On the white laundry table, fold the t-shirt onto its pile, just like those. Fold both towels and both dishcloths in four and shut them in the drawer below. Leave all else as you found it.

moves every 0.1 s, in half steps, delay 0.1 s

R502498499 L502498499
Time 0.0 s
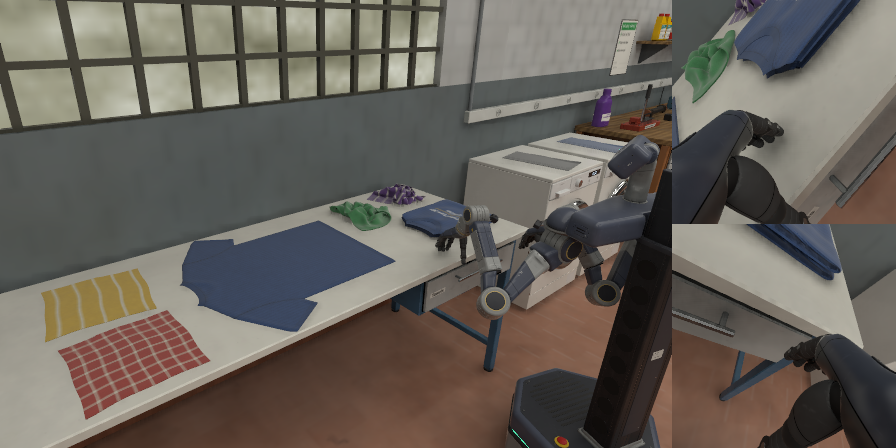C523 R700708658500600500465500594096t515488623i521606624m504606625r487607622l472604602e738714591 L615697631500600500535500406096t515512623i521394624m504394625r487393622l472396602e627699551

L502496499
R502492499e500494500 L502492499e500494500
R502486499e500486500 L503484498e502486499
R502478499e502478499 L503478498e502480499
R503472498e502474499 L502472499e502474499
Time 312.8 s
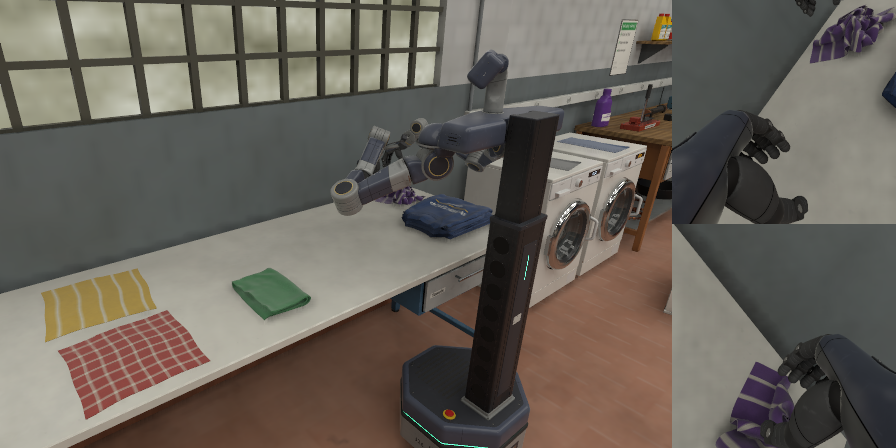C523 R570656775500600500415500552052t515514624i521580625m504580625r487581621l473583609e659633733 L538643679500600500524500403052t515487625i521420625m504419625r488419622l473417609e513626590

R502536496e498536501 L501534497e499538503
R502536499e498536501 L502536499e499538503
R502534499e497536502 L502536499e499538503
R502530499e497536502 L502532499e498536504
R502520499e495526503 L502520499e496524505
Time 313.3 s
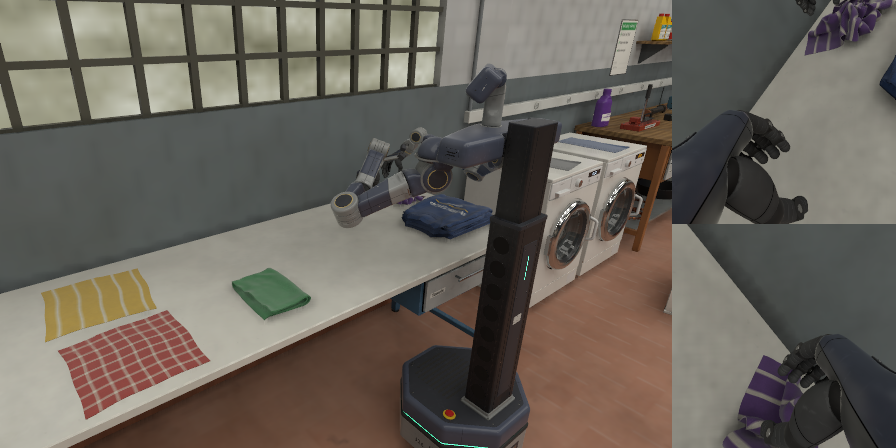C523 R570666775500600500415500552052t515514624i521580625m504580625r487581621l473583609e659644733 L538654679500600500524500403052t515487625i521420625m504419625r488419622l473417609e513637590

hold
hold
hold
hold
hold
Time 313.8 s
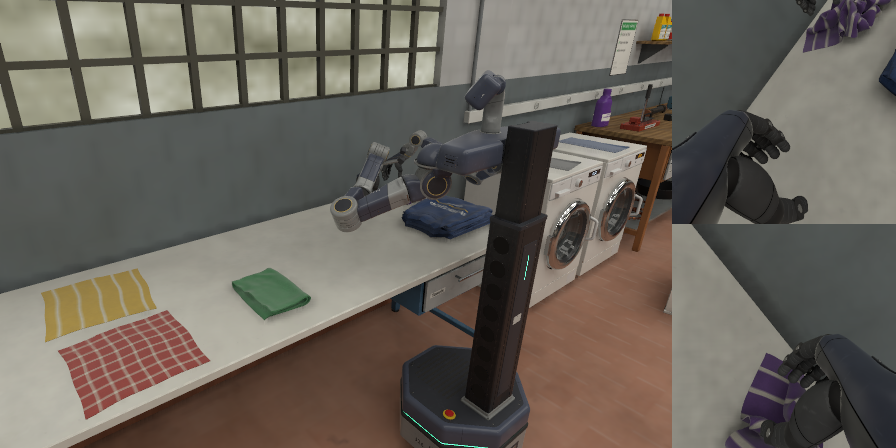C523 R570669775500600500415500552052t515514624i521580625m504580625r487581621l473583609e658647733 L538656679500600500524500403052t515487625i521420625m504419625r488419622l473417609e512640590

R486516511t500501500i500499500m500499500r500499500l500499500
R470530523501498502500i500499500r500498500l500498500
R463532527t500505500i500497500m500499500
R464532529t500502500m500498500r500497500l500498500
R466532528504498502500t500505500i500497500r500498500
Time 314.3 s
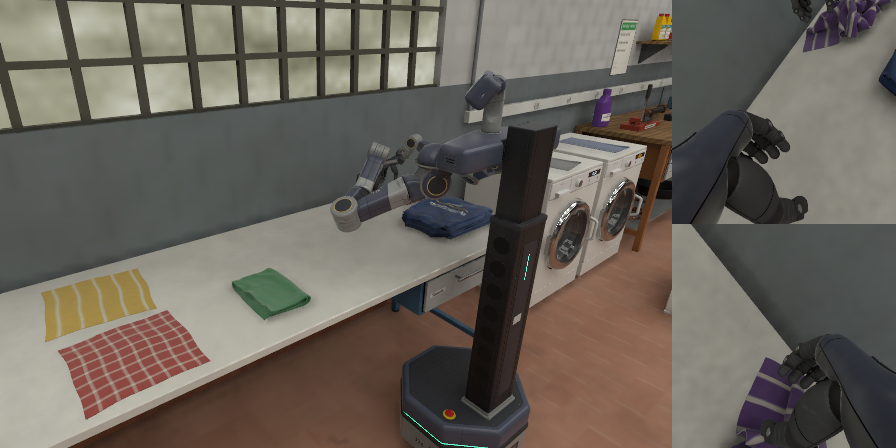C523 R564674779500600500414500551049t515515624i521579625m504580625r487580621l473581609e653646733 L538656679500600500524500403052t515487625i521420625m504419625r488419622l473417609e512640590

R466532528t500501500m500497500r500498500l500498500
R464532529t500504500i500498500m500499500
R466532528501500502500t500499500i500499500m500499500
R476534519i500501500
R490536511i500501500
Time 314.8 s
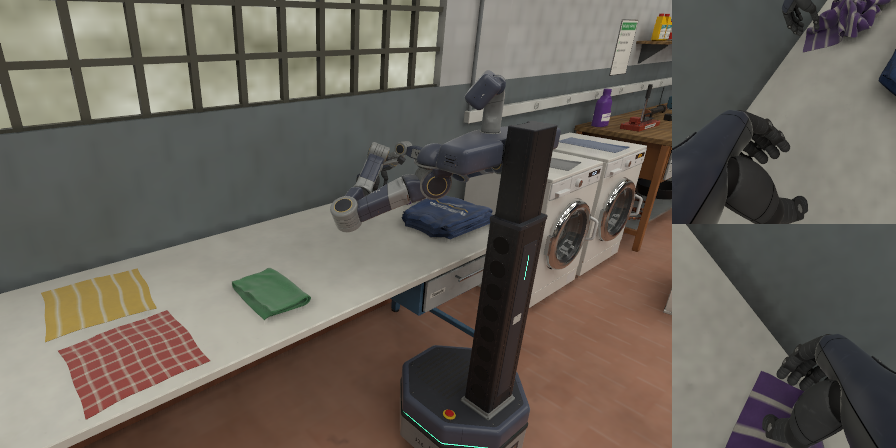C523 R554684788499600501414499550042t515519625i521576625m504577625r487577621l473579609e641643731 L538656679500600500524500403052t515487625i521420625m504419625r488419622l473417609e512640590

R497538507
R497536507501500502500 L503498498
R497530502
R500522500
R503518498
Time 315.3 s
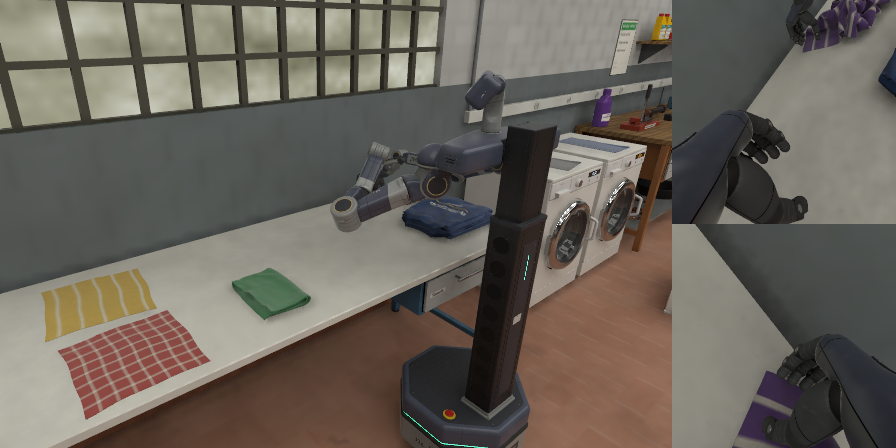C523 R551694790498600501414498550044t515517625i521577625m504577625r487577621l473579609e636643729 L538656679500600500524500403052t515487625i521420625m504419625r488419622l473417609e512640590

R503516498
R503516498
R502516499
hold
R503508498
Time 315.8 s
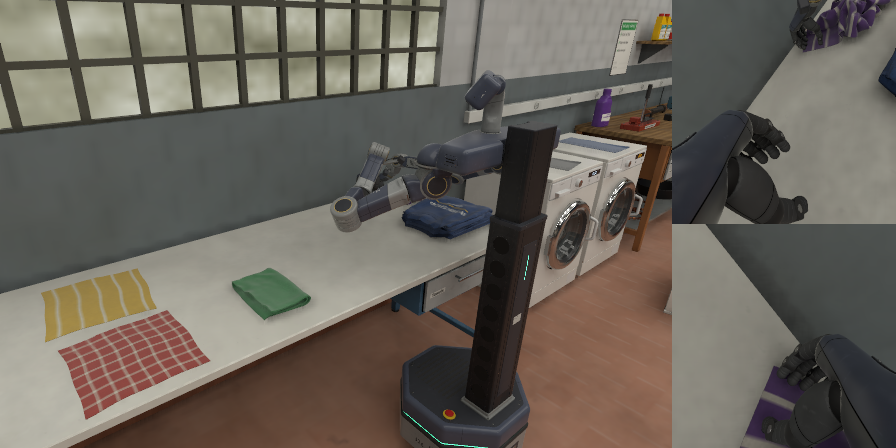C523 R551698790498600501414497550045t515516624i521577625m504577625r487577621l473579609e635644728 L538656679500600500524500403052t515487625i521420625m504419625r488419622l473417609e512640590

R503508498t500503500i500498500m500499500r500494500l500494500
Rt501509499i500495499m500497499
Rt501504500i500498500m500499500r500495500l500495500
Rt501510499i500496500m500497500r500497500l500498500
Rt501500500i500500501m500500501
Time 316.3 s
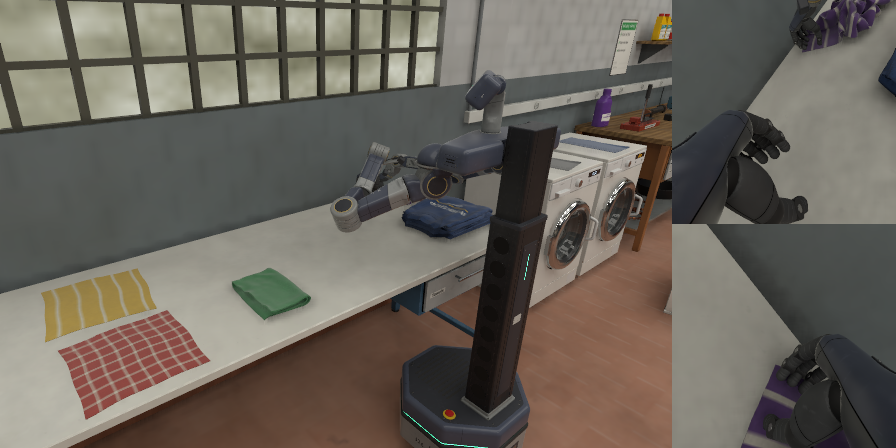C523 R551698790498600501414498550038t515520624i521573625m504575625r487572621l473573609e635644728 L538656679500600500524500403052t515487625i521420625m504419625r488419622l473417609e512640590

Rt501508499i500496500m500498500r500498500l500498500
Rt501513498i500493499m500496499r500497500l500497500
Rt501511498l500497500
Rt501512497i500492498m500495499r500497500l500497500
Rt500505499i500496499m500496500r500497500l500496500
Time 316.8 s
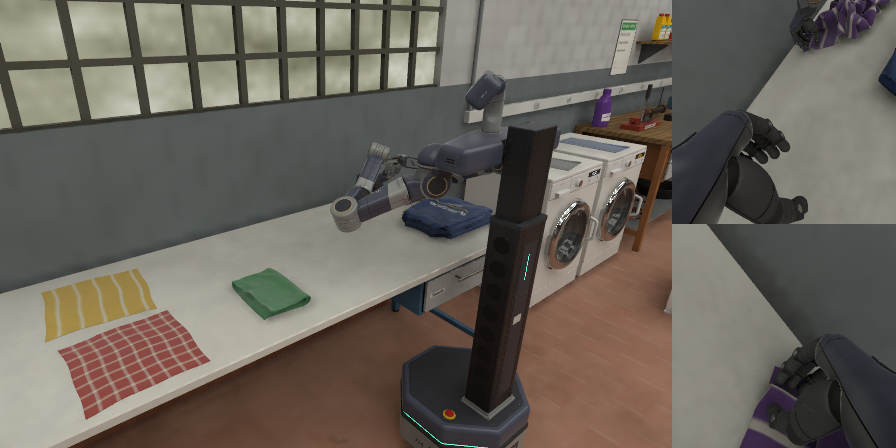C523 R551698790498600501414497550021t516532622i521567625m504571624r487568621l472570609e635644728 L538656679500600500524500403052t515487625i521420625m504419625r488419622l473417609e512640590

Rt500500501i500499500r500497500
Rt499495502m500499501r500497500l500497500
Ri500501501r500497500l500497500
Rt500495502i500501501r500499500l500499500
Rt500494502i500502501r500502500l500502500
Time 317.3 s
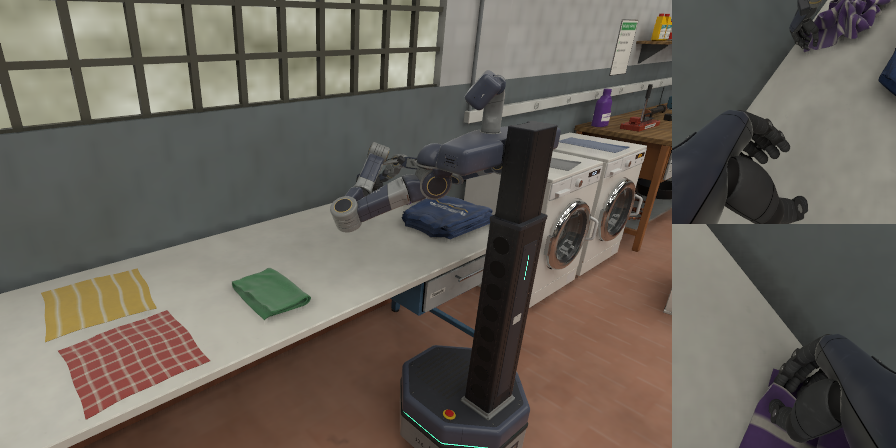C523 R551698790498600502414497550016t516534622i521564624m504567625r487563621l472565609e635645728 L538656679500600500524500403052t515487625i521420625m504419625r488419622l473417609e512640590

Rt500496501r500499500l500499500
Rt500502500i500498500m500499500r500498500
Rt500508498i500495498m500497499
Rt501515495i499491497m500495498
Rt503523491i499487496m500493498r500499500l500499500
Rt503519491m500494498r500499500
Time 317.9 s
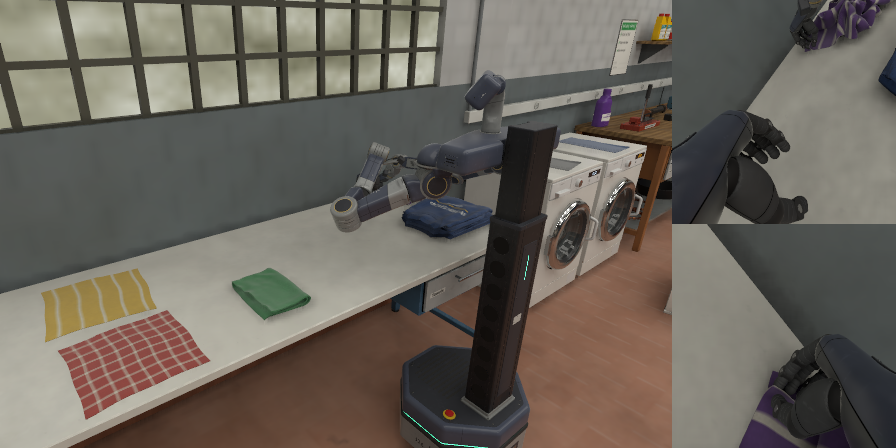C523 R551699790498600502414497550002t516544620i521558623m504563623r487561621l472564609e635645728 L538656679500600500524500403052t515487625i521420625m504419625r488419622l473417609e512640590

Rt502518491i500489496m500495499r500498500l500498500
Rt503518491i500487496m500495499r500497500l500497500
Rt503518491
Rt503518491i499486495m500496499r500497500l500497500
Rt503520490i499485494m500495499r500497500l500497500
hold
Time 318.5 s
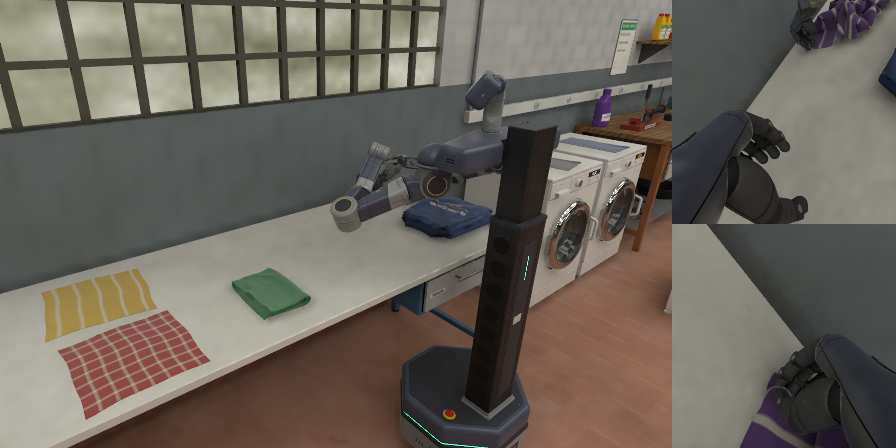C523 R551699790498600502414497550000t516547620i521558624m504557623r487558621l472560609e635645728 L538656679500600500524500403052t515487625i521420625m504419625r488419622l473417609e512640590

Ri499484494m501495498r500498500
Rt503520489m501495498l500499500
Ri498483494m501494498r500499500l500499500
Rt503521489r500499500
Ri499483493r500499500l500499500
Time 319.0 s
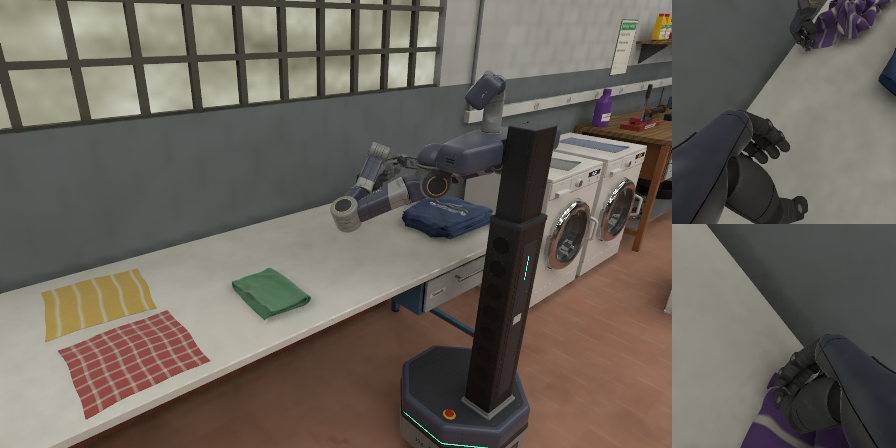C523 R551699790498600502414497550000t516547620i521558624m504556623r487555621l472557609e635645728 L538656679500600500524500403052t515487625i521420625m504419625r488419622l473417609e512640590

Rt504522488i500482493m500494497r500499500l500498500
Rr500499500
Rt504523488
Rr500499500
Rm500493497
Ri500481492r500499500l500499500
hold
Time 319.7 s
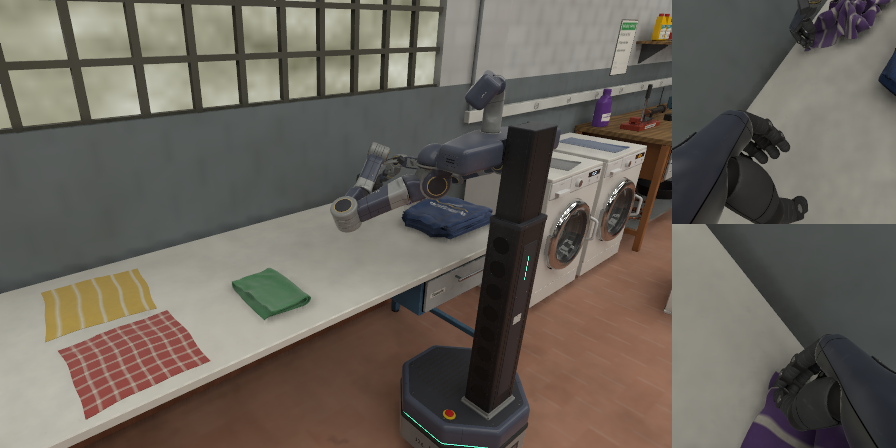C523 R551698790497600502414497550000t516548621i520558625m504556624r487553622l472555609e635645728 L538656679500600500524500403052t515487625i521420625m504419625r488419622l473417609e512640590

R505498497t503523487i499480492r500499500
R505490497m501493497
R505482497
R503476498
R503476498r500499500
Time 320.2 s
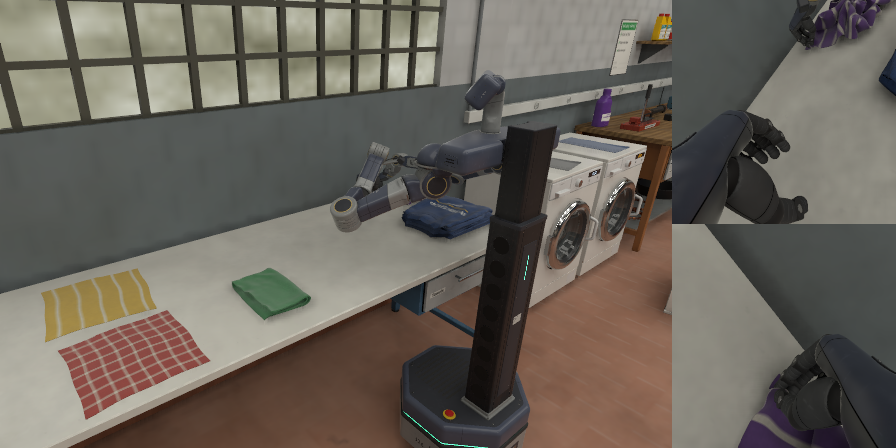C523 R552697790498600501414498550000t515548621i517559626m503555623r487552622l472554609e636645728 L538657679500600500524500403052t515487625i521420625m504419625r488419622l473417609e512640590

R504474495 L501500497
R506460491e514490512 L495506484503504501500
R511442487499500498500 L488514470505510501500
R513432483 L487516463505512501500
R512432481 L487516463505512501500
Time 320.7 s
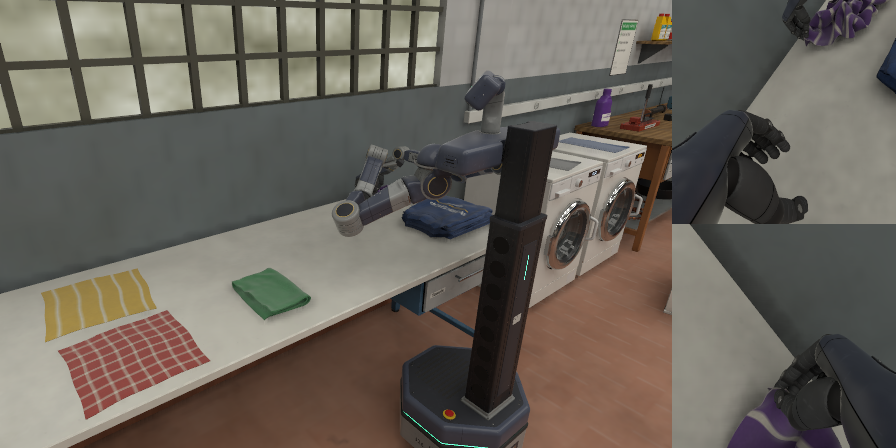C523 R553687789498600501414498550000t515548621i517559626m503555623r487551622l472554609e640643731 L536658676499600502520502402052t515487625i521420625m504419625r488419622l473417609e515643584

R511434484499500498500 L487516463505510501500
R511436484 L485516464505510501500
R511436484 L485516464504512500500
R511434484499500498500 L487516463504512500500
R510436478e505470511 L493518465507510500500
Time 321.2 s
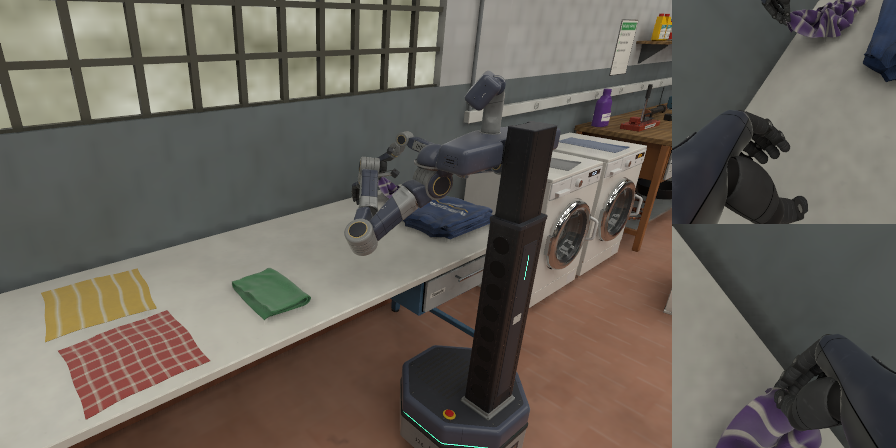C523 R556669784499600501414499550000t515548621i517559626m503555623r487551622l472554609e644639734 L532663666499600507509507401052t515487625i521420625m504419625r488419622l473417609e525652570

R508440471 L499522468509508499500
R509440469 L502522468509508499500e555528464
R509440469 L503522470509510499500
R509442469 L502522468507510500500
R507440470 L500522469507508500500
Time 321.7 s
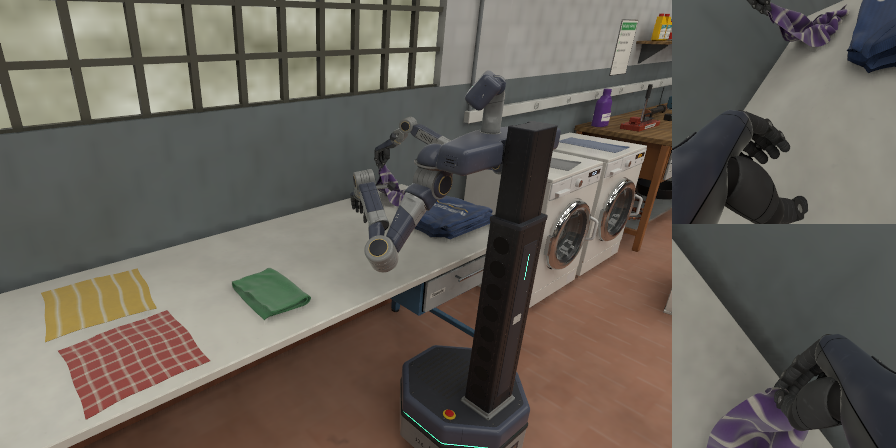C523 R558652777500600501414500551000t515548621i517559626m503555623r487551622l472554609e646633736 L531669657501599515500515401052t515487625i521420625m504419625r488419622l473417609e541661558

R507440470 L500522469509508499500
R507442470 L500520469509510499500e560530494
R508452474 L500514477508508502500e565566545
R507462481 L502512480505506501500e569592594
R507468484 L503514482502504499500e558572591
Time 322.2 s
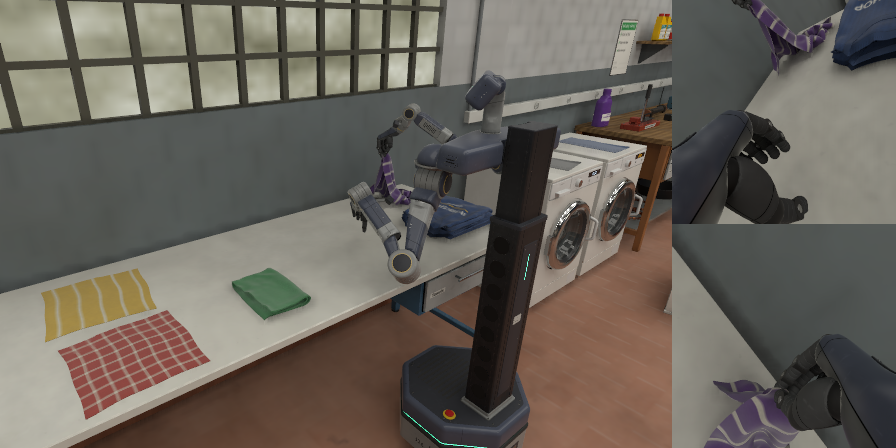C523 R559637769500600501414500550000t515548621i517559626m503555624r487551622l472554609e645627737 L530674650502597524492524403052t515487625i521420625m504419625r488419622l473417609e559673559

R504474488 L503512486502504499500e536536555
R502486492 Le514512522
hold
hold
L502500499
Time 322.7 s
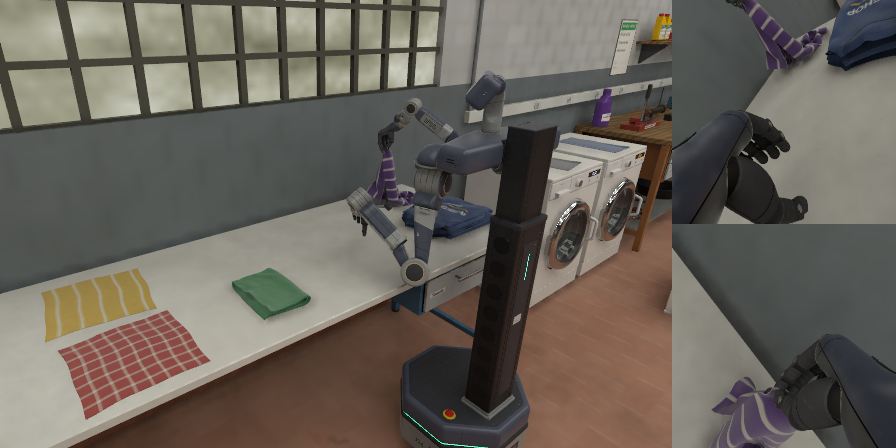C523 R560632767500600501414500550000t515548621i517559626m503555624r487551622l472554609e645624738 L531676647503596526489526404052t515487625i521420625m504419625r488419622l473417609e568683572

R502498499 L502498499
R503492498e501488502 L502492499e497492499
R503482498e503480501 L502482499e499484498
R503474498e500474500 L503474498e500474500
R502466499e497468499 L503468498e500468500
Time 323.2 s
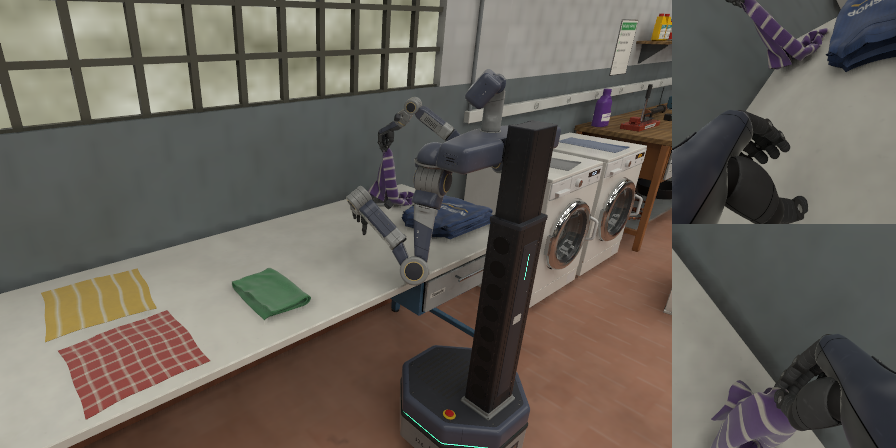C523 R560630767500600501414500550000t515548621i517559626m503555624r487551622l472554609e645622738 L531675647503597526490526404052t515487625i521420625m504419625r488419622l473417609e568681572

R502460499e497460499 L502460499e496462498
R502452499e497454499 L502452499e491456496
R502448499e496452500 L501448497e488454496
R503452498e496456500 L501452497e491456496
R503458498e497460499 L502458499e497460499
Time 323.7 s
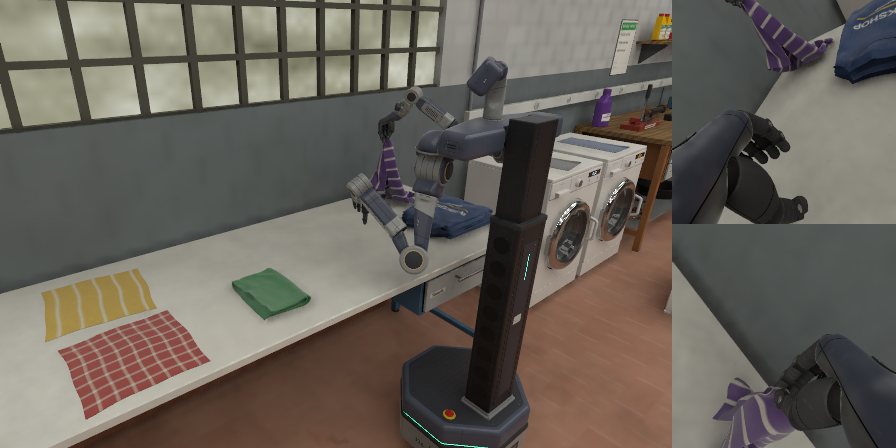C523 R560618767500600501414500550000t515548621i517559626m503555624r487551622l472554609e645610738 L531663647503597526490526404052t515487625i521420625m504419625r488419622l473417609e567670571

R502460499e497460499 L502460499e500460500
R502458499e497458499 L502460499e498460501
R502460499e497460499 L502462499e500460500
R503460498e497460499 L502460499e498460501
R503460498e500460500 L502460499e498460501
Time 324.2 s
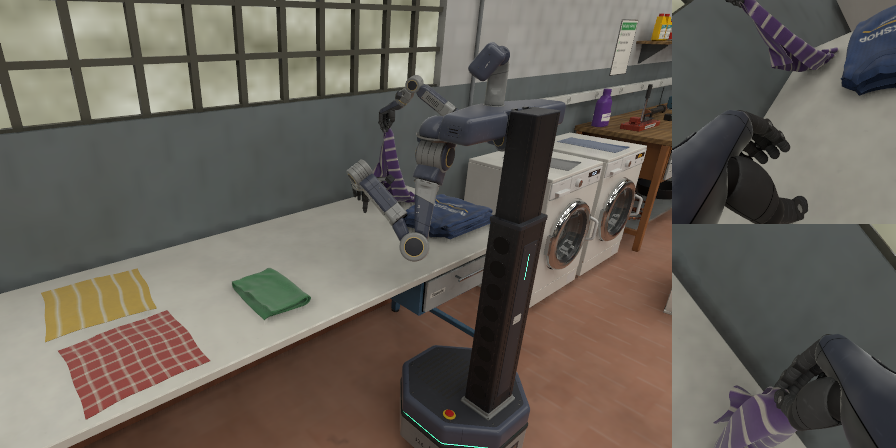C523 R560607767500600501414500550000t515548621i517559626m503555624r487551622l472554609e645599738 L531652647503597526489526404052t515487625i521420625m504419625r488419622l473417609e566659571

R502458499e497458499 L502458499e497460499
R502458499e497458499 L502460499e497460499
R503460498e497460499 L502462499e500460500
R503458498e497460499 L502460499e498458501
R502458499e497458499 L503458498e500458500
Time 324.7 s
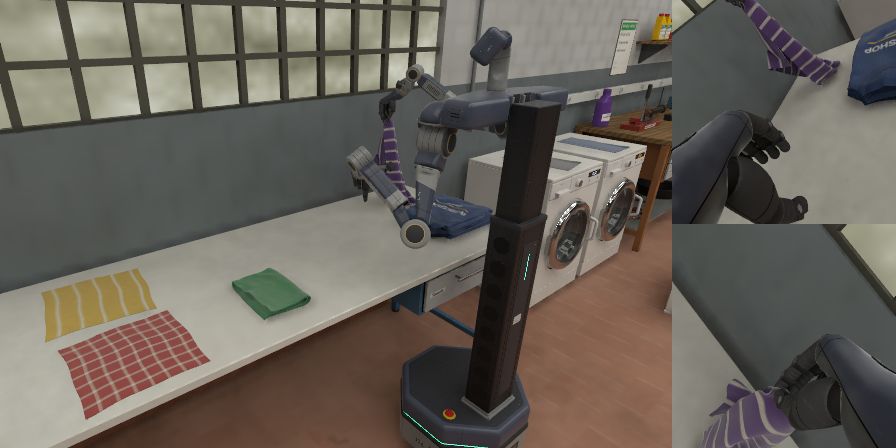C523 R560596767500600501414500550000t515548621i517559626m503555624r487551622l472554609e645588738 L531641647503597526490526404052t515487625i521420625m504419625r488419622l473417609e566648571

R502458499e497458499 L503458498e497458499
R503460498e498460501 L502460499e498460501
R503458498e497458499 L502460499e498460501
R502458499e497458499 L502458499e497458499
R501458497e497458499 L503458498e497458499
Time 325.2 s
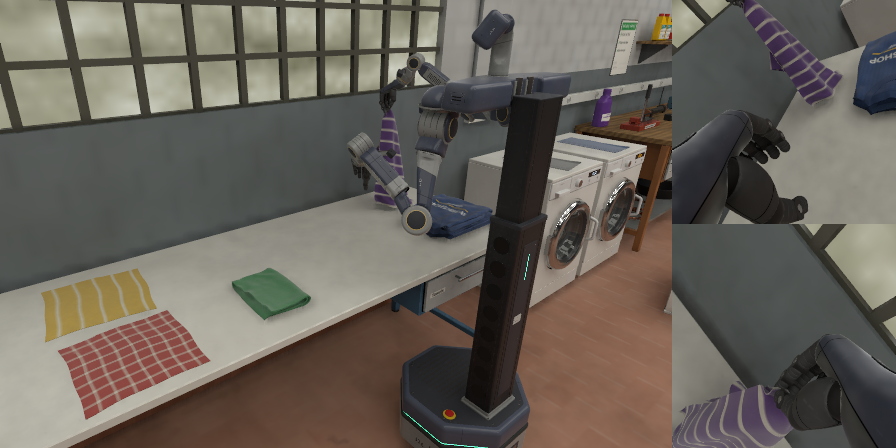C523 R560584767500600501414500550000t515548621i517559626m503555624r487551622l472554609e645577738 L531629647503597526490526404052t515487625i521420625m504419625r488419622l473417609e567636571

R502460496e497460499 L503460498e498460501
R503458498e497460499 L502460499e498460501
R503458498e497458499 L502460499e498458501
R502458499e497458499 L502458499e497458499
R502458499e497458499 L502458499e497458499
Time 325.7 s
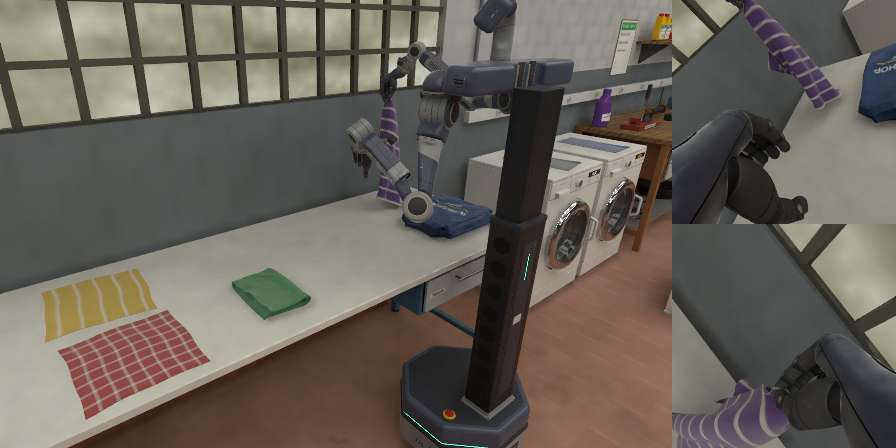C523 R560573767500600501414500550000t515548621i517559626m503555624r487551622l472554609e645566738 L531618647503597526489526404052t515487625i521420625m504419625r488419622l473417609e567625571

R503458498e500458500 L503458498e498458501
R503462498e500462500 L503464498e504462502
R503470498e500468500 L502472499e509466506
R503480498e500476500 L502480499e508474505
R502488499 L503488498e500486500
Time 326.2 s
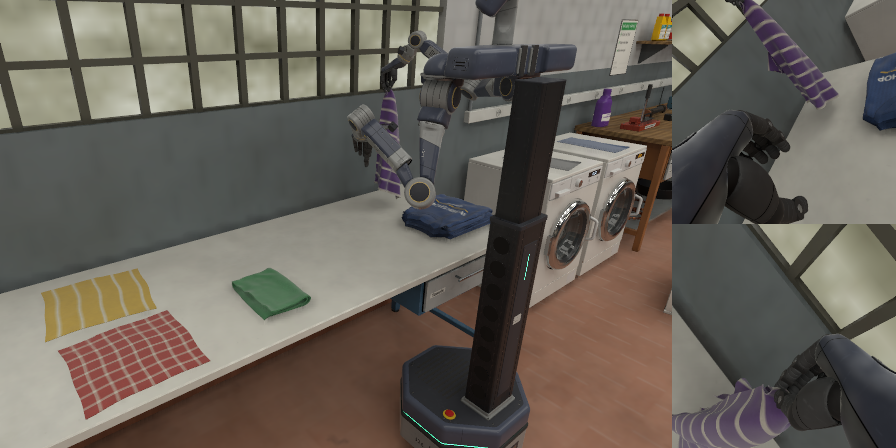C523 R560563767500600501414500550000t515548621i517559626m503555624r487551622l472554609e645555738 L531608648503597526490526404052t515487625i521420625m504419625r488419622l473417609e568615572

R502494499 Le495496499
hold
L501498497
hold
hold
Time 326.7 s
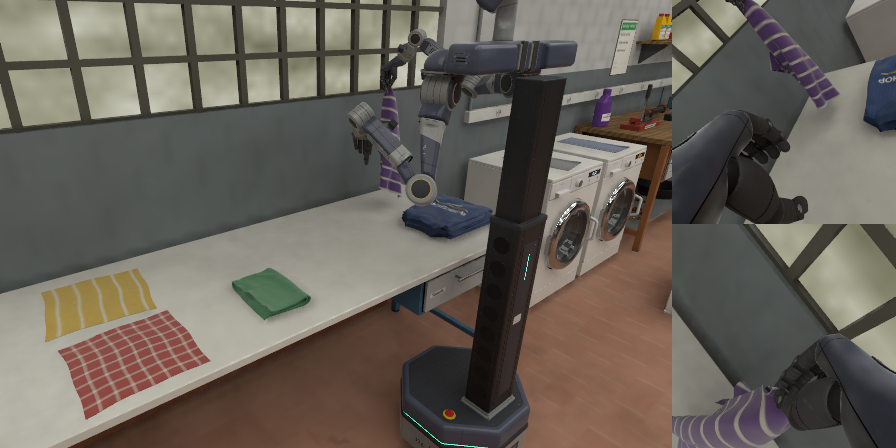C523 R560562767500600501414500550000t515548621i517559626m503555624r487551622l472554609e645554738 L531607647503597526490526404052t515487625i521420625m504419625r488419622l473417609e568613572

hold
hold
hold
hold
hold
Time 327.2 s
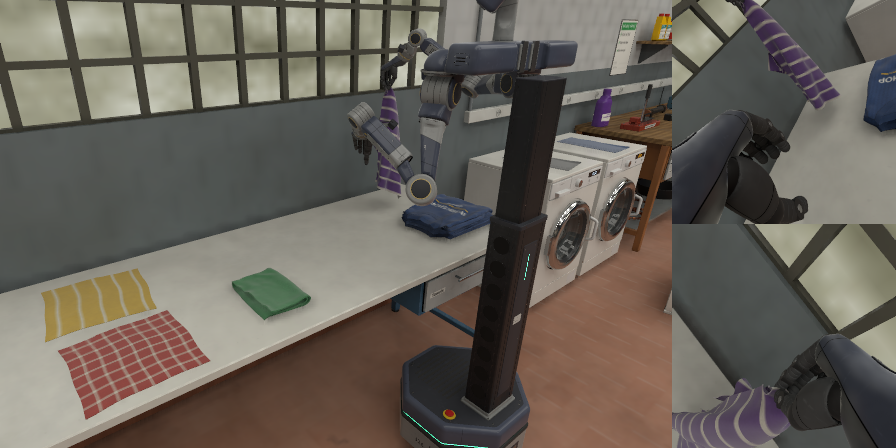C523 R560562767500600501414500550000t515548621i517559626m503555624r487551622l472554609e645554738 L531607647503597526490526404052t515487625i521420625m504419625r488419622l473417609e568613572

hold
hold
hold
hold
hold
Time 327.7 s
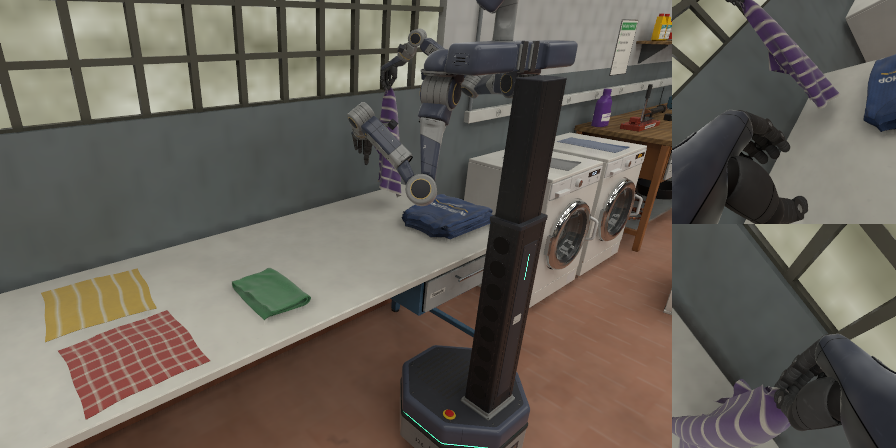C523 R560562767500600501414500550000t515548621i517559626m503555624r487551622l472554609e645554738 L531607647503597526490526404052t515487625i521420625m504419625r488419622l473417609e568613572

hold
hold
hold
hold
hold
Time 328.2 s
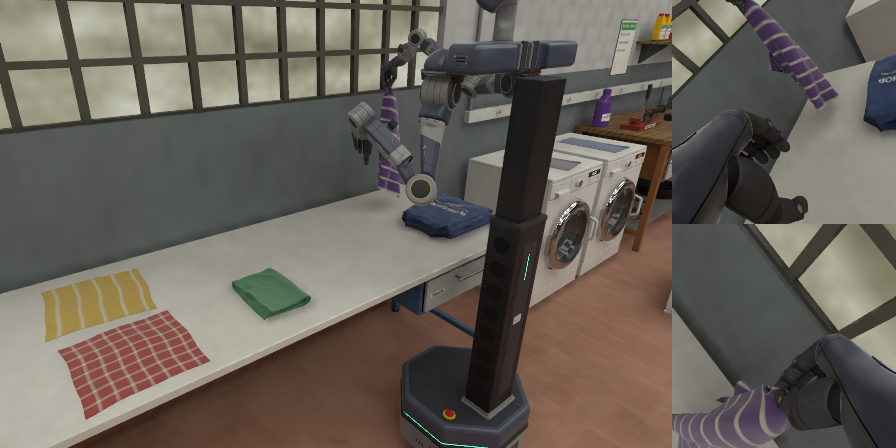C523 R560562767500600501414500550000t515548621i517559626m503555624r487551622l472554609e645554738 L531607647503597526490526404052t515487625i521420625m504419625r488419622l473417609e568613572

hold
hold
hold
hold
hold
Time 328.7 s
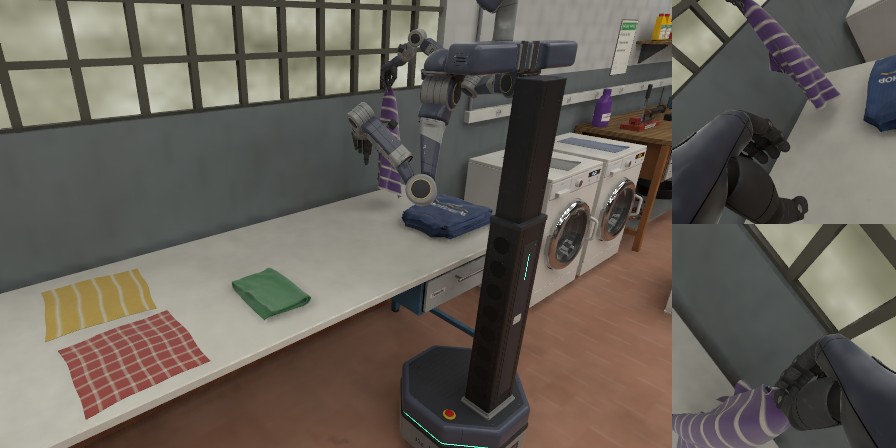C523 R560562767500600501414500550000t515548621i517559626m503555624r487551622l472554609e645554738 L531607647503597526490526404052t515487625i521420625m504419625r488419622l473417609e568613572

hold
hold
hold
hold
hold
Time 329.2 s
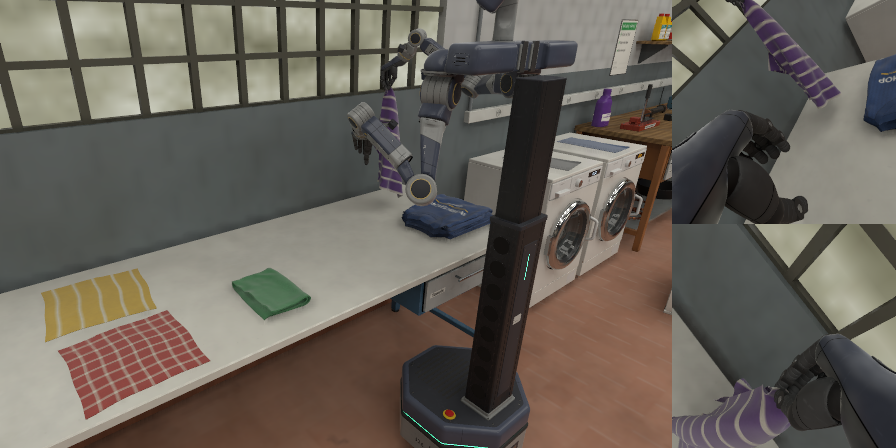C523 R560562767500600501414500550000t515548621i517559626m503555624r487551622l472554609e645554738 L531607647503597526490526404052t515487625i521420625m504419625r488419622l473417609e568613572

hold
hold
hold
hold
hold
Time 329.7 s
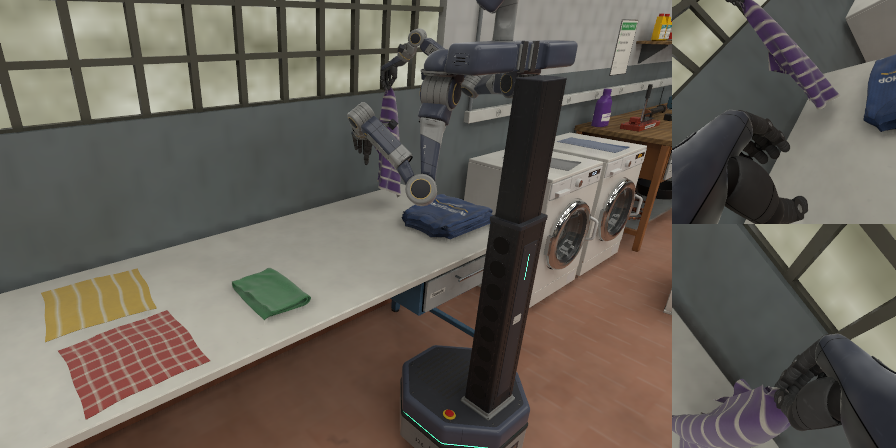C523 R560562767500600501414500550000t515548621i517559626m503555624r487551622l472554609e645554738 L531607647503597526490526404052t515487625i521420625m504419625r488419622l473417609e568613572

hold
hold
hold
hold
hold
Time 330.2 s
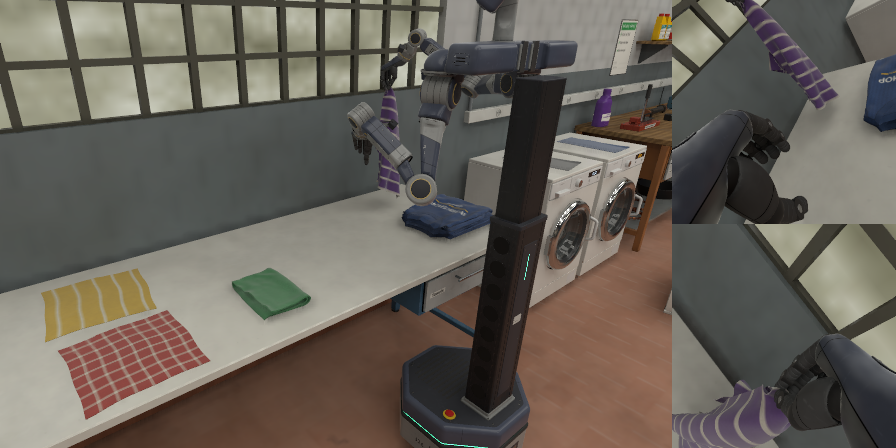C523 R560562767500600501414500550000t515548621i517559626m503555624r487551622l472554609e645554738 L531607647503597526490526404052t515487625i521420625m504419625r488419622l473417609e568613572

hold
hold
B496504500
B489511500
B482518500
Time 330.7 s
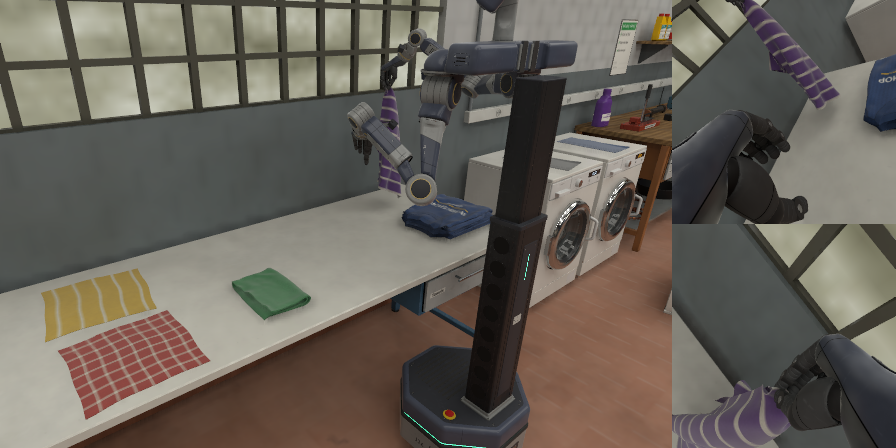C523 R560562767500600500414500550000t515548621i517559626m503555624r487551622l472554609e645554737 L531607647503597526490526404052t515487625i521420625m504419625r488419622l473417609e568613571

B475525500
B469532500
B464537500
R499498494 B460541500
B456544500
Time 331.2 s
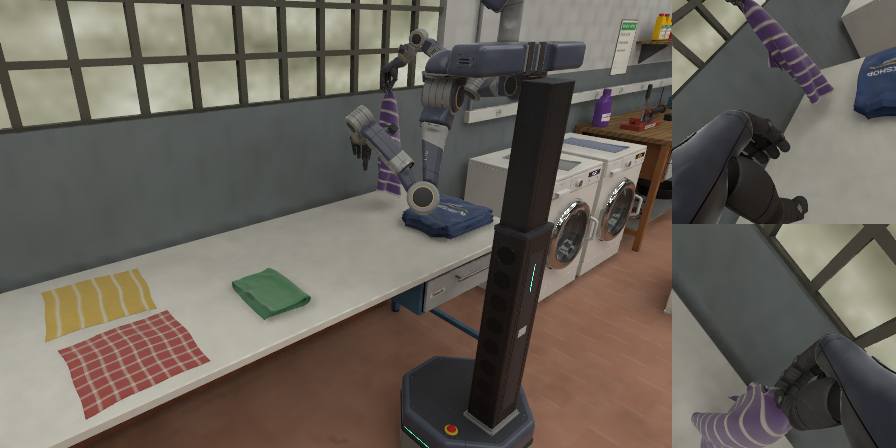C523 R557561745500600501414500550000t515548621i517559626m503555624r487551622l472554609e643554716 L528606626503597526489526404052t515487625i521420625m504419625r488419622l473417609e566613551

B454546500
B454547500
B455547500
B456545501
B459541501
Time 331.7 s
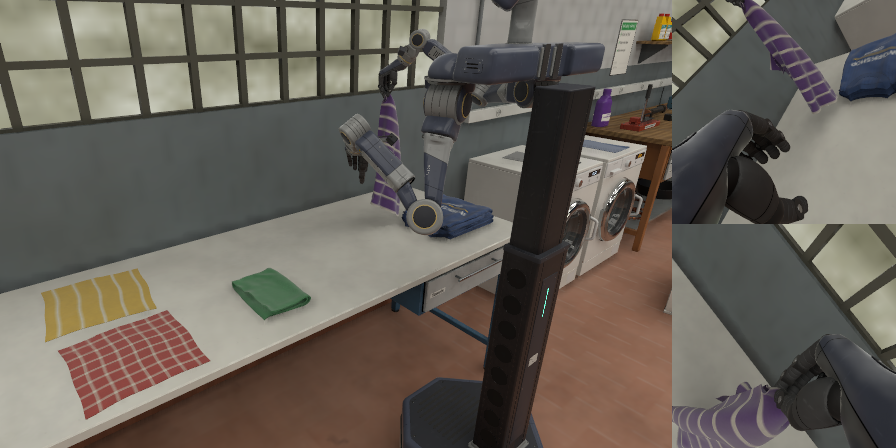C523 R553562710500600501414500550000t515548621i517559626m503555624r487551622l472554609e638554681 L524607590503597526489526404052t515487625i521420625m504419625r488419622l473417609e561613515

B463537500
B468532500
L506498506 B474526500
B481519500
B489512500
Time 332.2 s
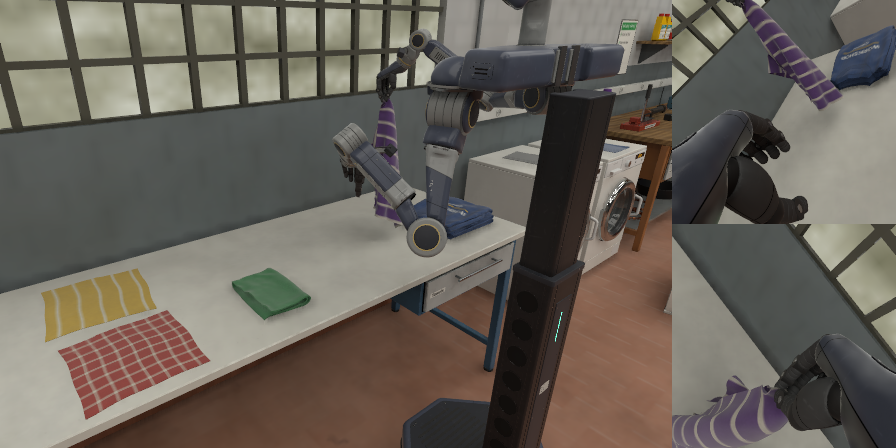C523 R549561682500600501414500550000t515548621i517559626m503555624r487551622l472554609e635554653 L520607562503596526490526404052t515487625i521420625m504419625r488419622l473417609e558613488

B496505500
hold
hold
hold
hold
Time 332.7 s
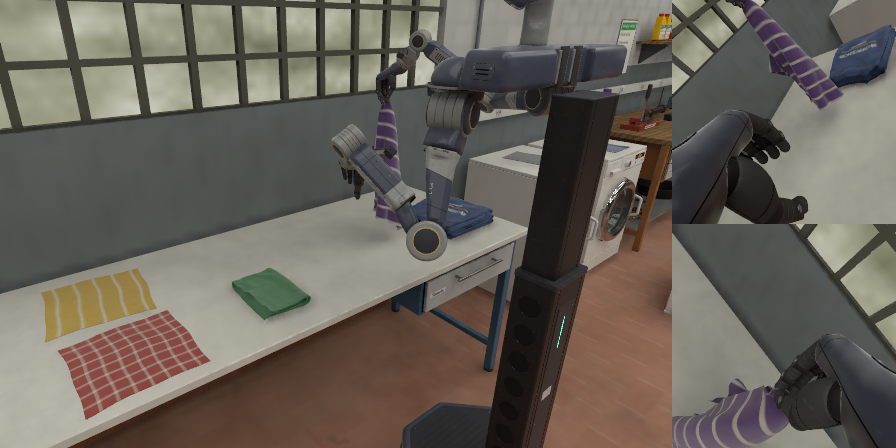C523 R548562679500600500414500550000t515548621i517559626m503555624r487551622l472554609e634554649 L520607560503597526490526404052t515487625i521420625m504419625r488419622l473417609e557613484

R503494489500498500500
hold
hold
hold
hold
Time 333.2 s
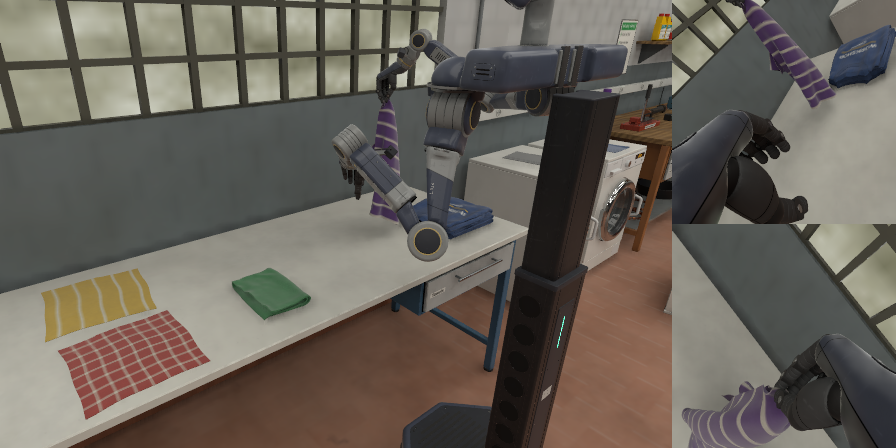C523 R549562678500600500413500550000t515548621i517559626m503555624r487551622l472554609e634554649 L520607558503597526490526404052t515487625i521420625m504419625r488419622l473417609e557613484

hold
hold
hold
hold
hold
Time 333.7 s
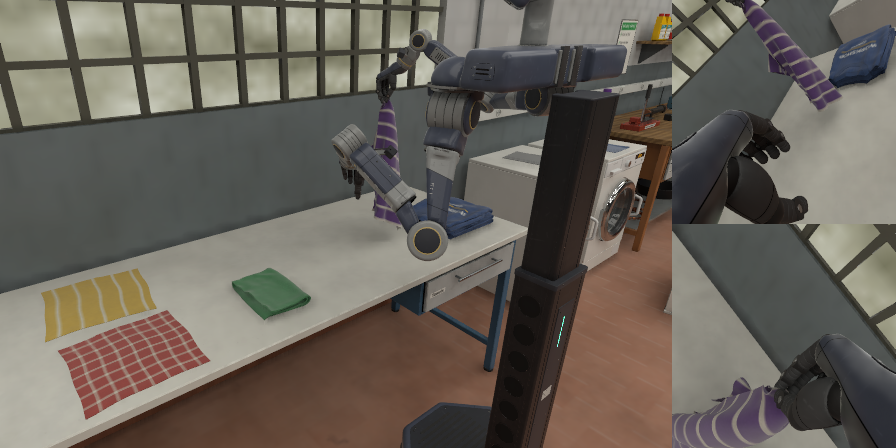C523 R549562678500600500413500550000t515548621i517559626m503555624r487551622l472554609e634554649 L520607559503597526490526404052t515487625i521420625m504419625r488419622l473417609e557613484

hold
hold
hold
hold
hold
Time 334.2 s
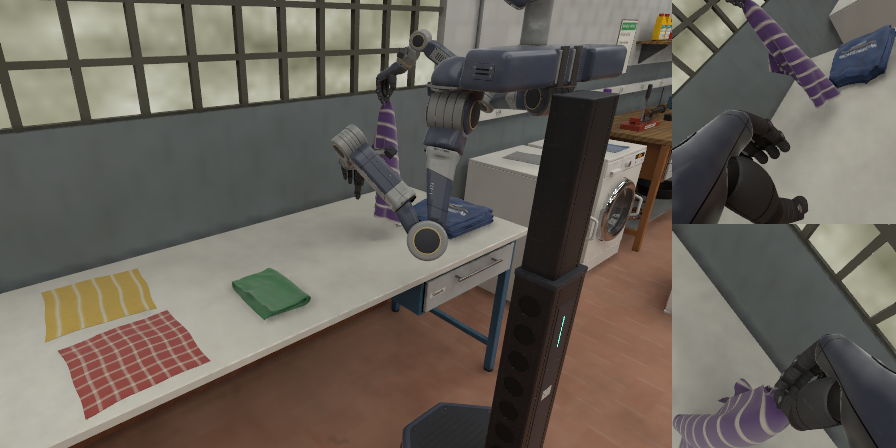C523 R549562678500600500413500550000t515548621i517559626m503555624r487551622l472554609e634554649 L520607559503597526490526404052t515487625i521420625m504419625r488419622l473417609e557613484

hold
hold
hold
hold
hold
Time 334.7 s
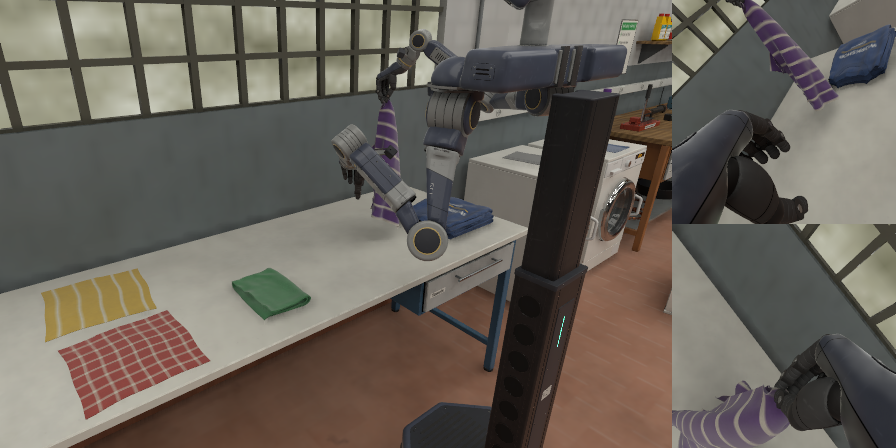C523 R549562678500600500413500550000t515548621i517559626m503555624r487551622l472554609e634554649 L520607559503597526490526404052t515487625i521420625m504419625r488419622l473417609e557613484

hold
hold
hold
hold
hold
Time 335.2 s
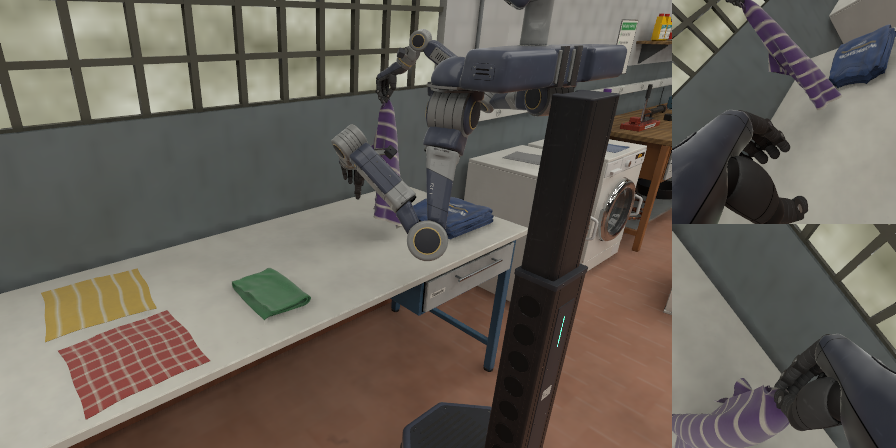C523 R549562678500600500413500550000t515548621i517559626m503555624r487551622l472554609e634554649 L520607559503597526490526404052t515487625i521420625m504419625r488419622l473417609e557613484

hold
hold
hold
hold
hold
